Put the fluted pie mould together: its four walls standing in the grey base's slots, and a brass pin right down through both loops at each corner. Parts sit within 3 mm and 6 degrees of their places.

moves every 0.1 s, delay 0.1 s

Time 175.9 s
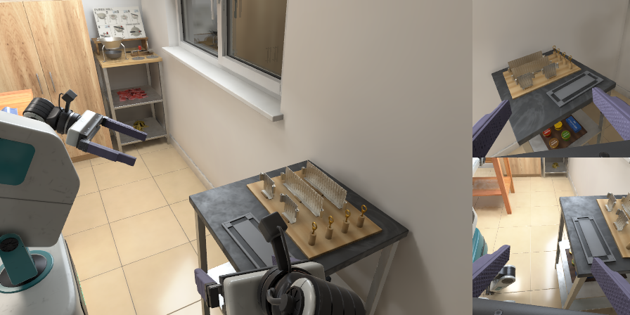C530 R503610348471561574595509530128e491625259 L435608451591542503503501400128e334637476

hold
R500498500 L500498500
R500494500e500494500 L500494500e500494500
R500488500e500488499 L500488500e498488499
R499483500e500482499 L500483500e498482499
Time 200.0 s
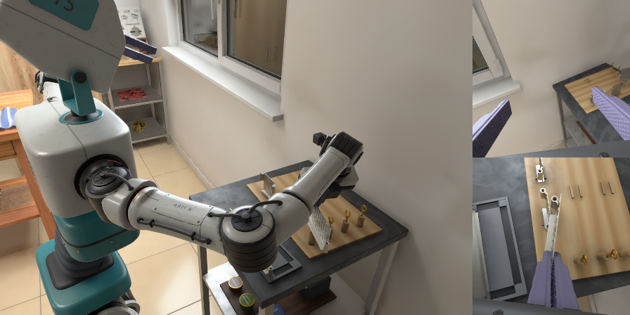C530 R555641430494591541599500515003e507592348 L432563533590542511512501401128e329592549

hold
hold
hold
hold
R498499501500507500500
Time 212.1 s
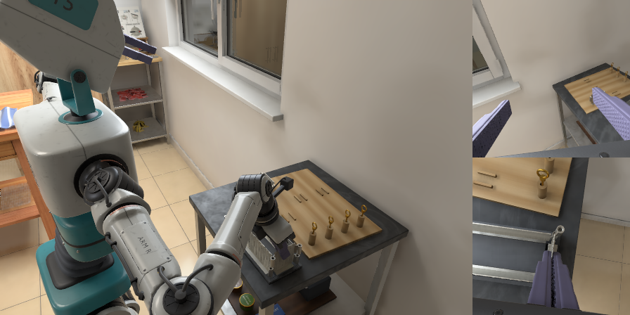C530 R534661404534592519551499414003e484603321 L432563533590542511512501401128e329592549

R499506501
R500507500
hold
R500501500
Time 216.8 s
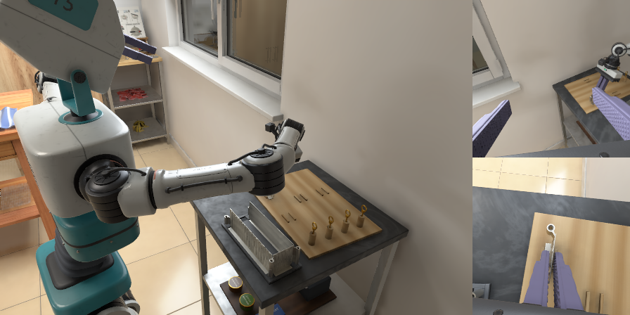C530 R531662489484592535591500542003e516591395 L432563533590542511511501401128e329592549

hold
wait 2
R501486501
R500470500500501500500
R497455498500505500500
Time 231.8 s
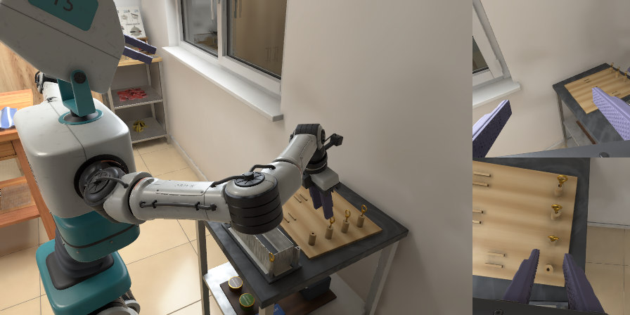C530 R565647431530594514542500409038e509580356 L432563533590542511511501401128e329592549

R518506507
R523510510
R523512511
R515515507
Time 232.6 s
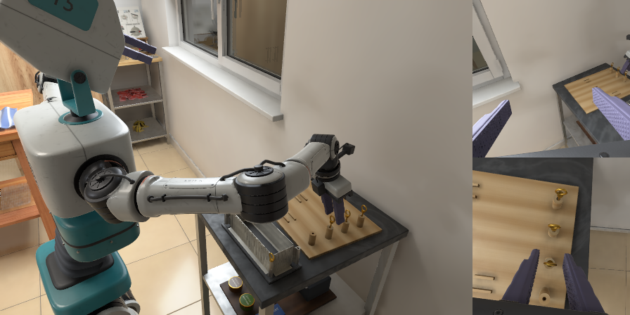C530 R575657436530595514542500409038e513583365 L432563533590542511511501401128e329592549

hold
R500500500
R500500500500500500462
hold
hold
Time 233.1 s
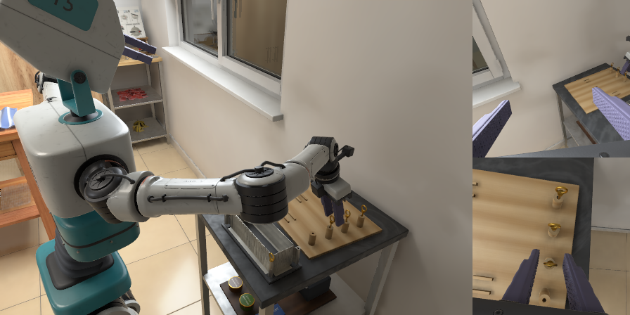C530 R575657436530594514542500409038e513583365 L432563533590542511511501401128e329592549

hold
hold
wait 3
R500488500e498492500
R500475500
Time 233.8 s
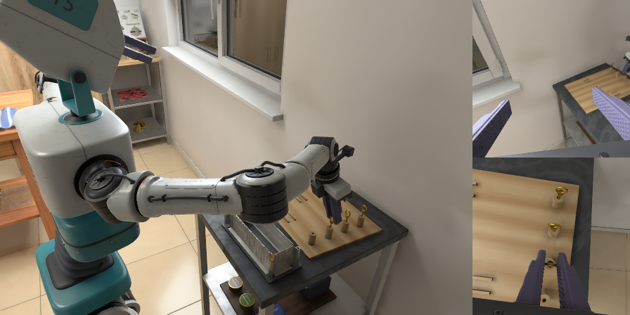C530 R575657436530595514542500409019e513583365 L432563533590542511511501401128e329592549

R500468500
R499466500
R496465500
R490465501
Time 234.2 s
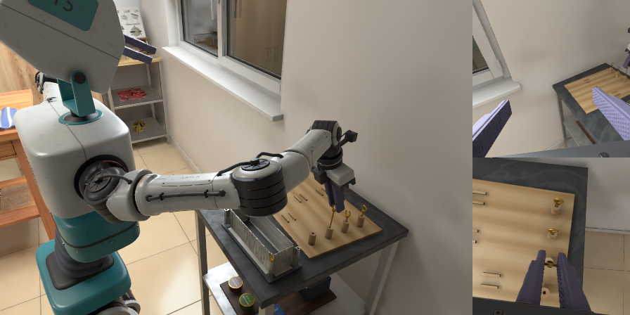C530 R575645436530594514542500409019e512579365 L432563533590542511511501401128e329592549

R476473502500499500500
R463483502500498500500
R455491502500498500500
R450497503500498500500e492495484
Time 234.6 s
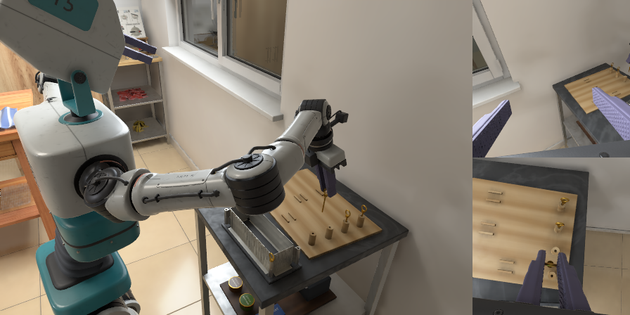C530 R563632437530594515544500410019e509575359 L432563533590542511511501401128e329592549

R448500503500498500500
R448500502500498501500
R449500503500498501500
R449500503500498501500
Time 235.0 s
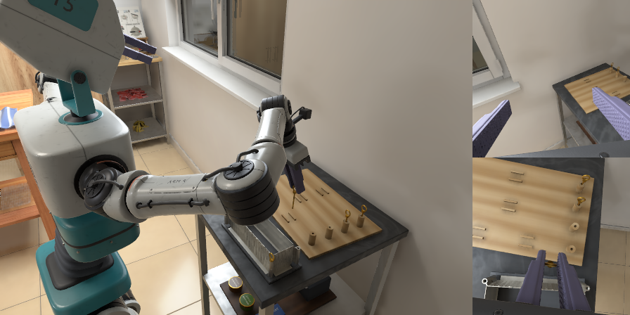C530 R543631438531594516546500411019e506574354 L432563533590542511511501401128e329592549

R448500503500497501500
R449500503e497491501
R454500503500498500500e497488504
R461500502
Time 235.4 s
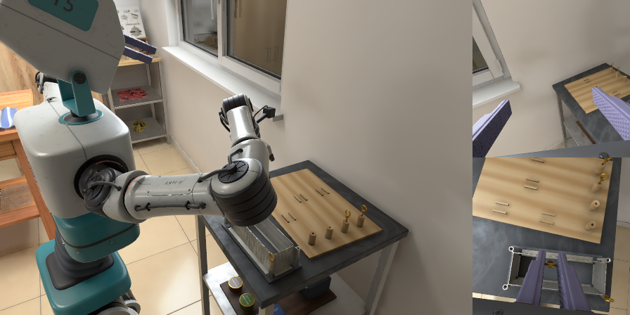C530 R521631439531593517549500413019e505571353 L432563533590542511511501401128e330592549

R472500502500499501500
R483501501
R492501501500499501500
hold
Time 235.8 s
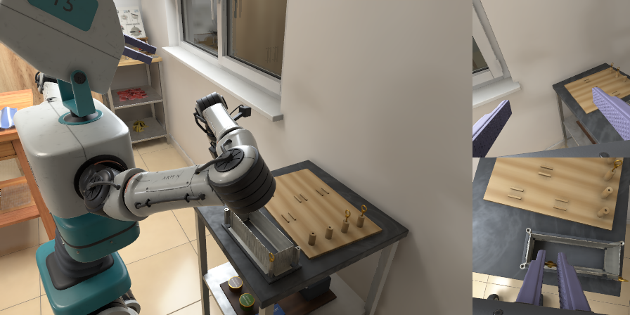C530 R508631440531593518550500414019e504568355 L432563533590542511511501401128e330592549

hold
hold
R492502508
R484504516
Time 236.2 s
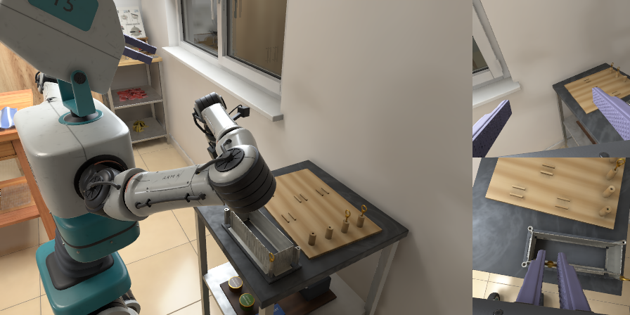C530 R506631441530594518551500414019e505567357 L432563533590542511511501401128e329592549

R480506520
R480508519
R485512514e502491522
R491516508
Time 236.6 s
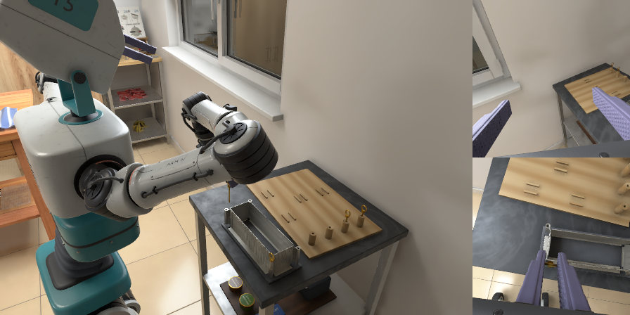C530 R498634449531594517551499414019e506563366 L432563533590542511512501401128e330592549

R496516504
R499516501
R500517500
R500518499
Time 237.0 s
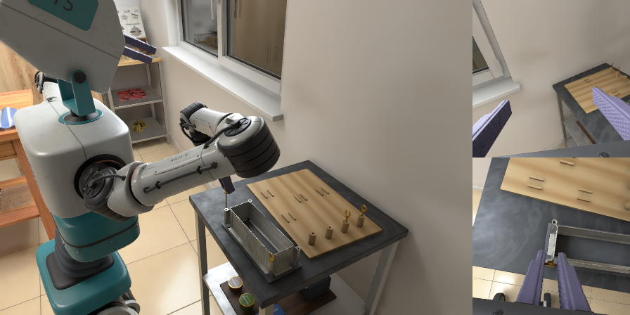C530 R497642450530594518551500414019e507563371 L432563533590542511512501401128e329592549

R500520499
R500521500
R500521500e503506507
R500520500e503505507
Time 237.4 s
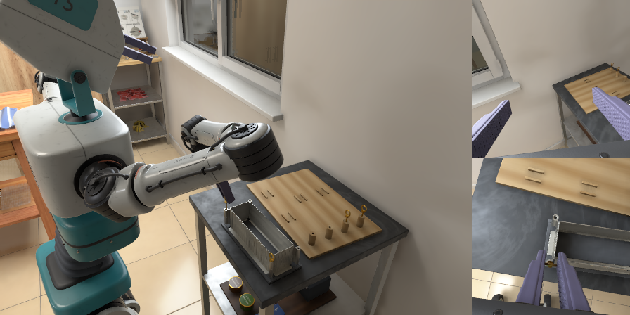C530 R497651450530594518551500414019e510566374 L432563533590542511512501401128e329592549

R500515500
R500510500
R500505500
hold
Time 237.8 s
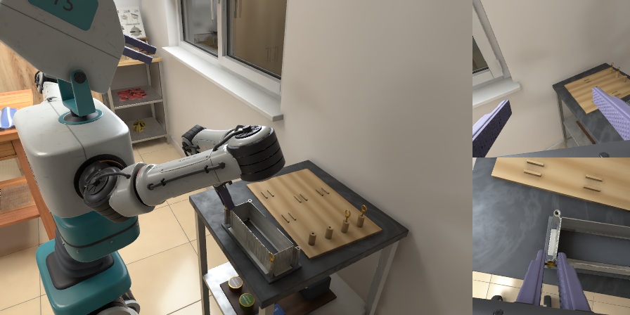C530 R497656450530594518551500414019e511569376 L432563533590542511511501401128e329592549

hold
R500500500
hold
hold
hold
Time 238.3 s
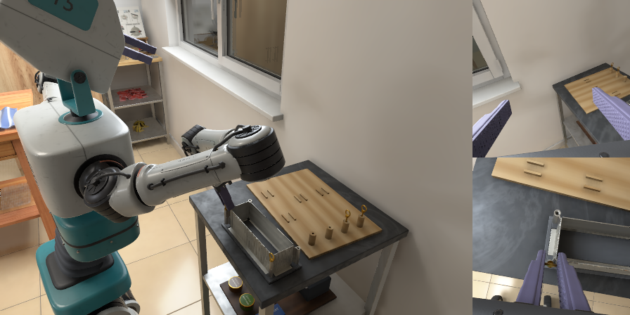C530 R497656450530594518551500414019e511569376 L432563533590542511512501401128e329592549

R500500500500500500516
hold
hold
hold
hold
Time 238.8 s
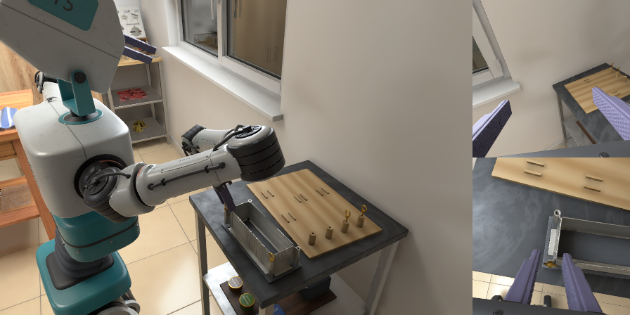C530 R497656450530594518551500414035e511569376 L432563533590542511512501401128e329592549

R501490500
R503478499
R517475497500501499500
R534481495500502499500
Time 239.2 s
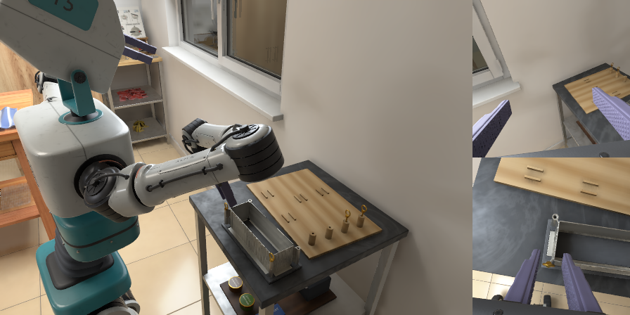C530 R498650450531593518551500414035e510567374 L432563533590542511511501401128e329592549

R546490494501502499500
R552497493e498512475
R554500492501502498500e498511480
R554500492e499512484
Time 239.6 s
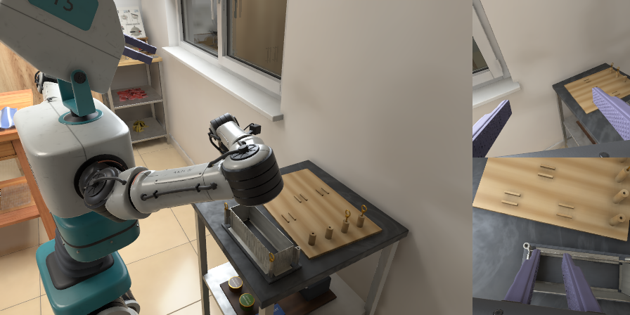C530 R519646447532593518549500413035e509571363 L432563533590542511511501401128e329592549

R553500492501502498500e499510489
R553500492501502497500
R554500492501502497500
R554500492501502498503
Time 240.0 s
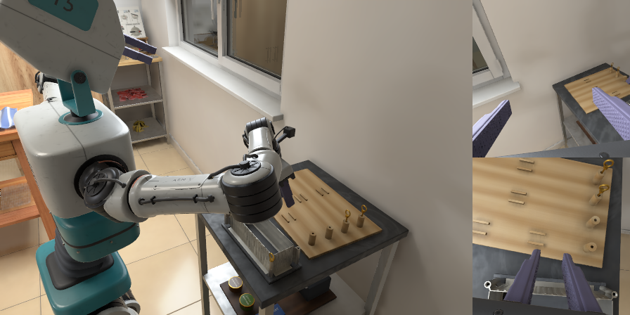C530 R543647443535592518546500411035e508575357 L432563533590542511511501401128e329592549

R553500493501502498500
R553500493501502497500
R549500494501502497500e504501509
R543499495501502498500
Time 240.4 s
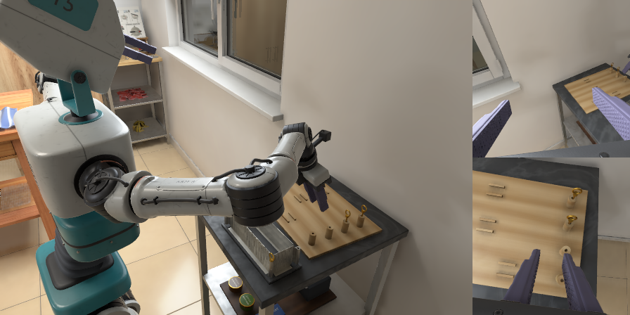C530 R566647439538591518544500410038e510578358 L432563533590542511512501401128e329592549

R532499496501501498500
R520500498
R510499500
R503499501500501499500
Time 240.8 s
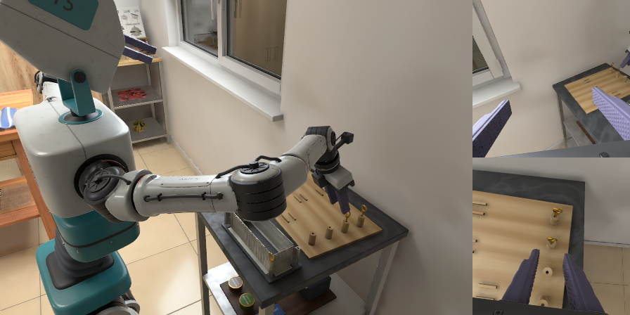C530 R579647438539590519542500409038e511579362 L432563533590542511512501401128e329592549

hold
hold
R508503504
R517506508
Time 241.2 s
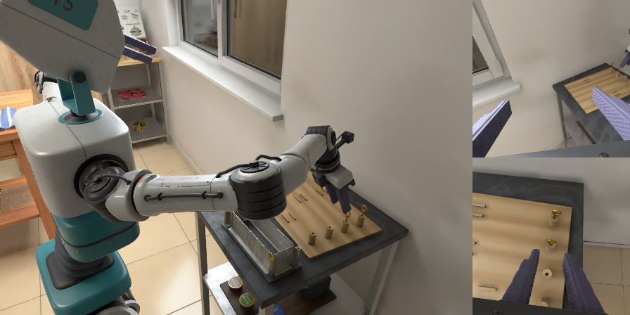C530 R580647438540590518542500409038e512579364 L432563533590542511511501401128e329592549

R522510511
R522512511
R514514507
R506516503
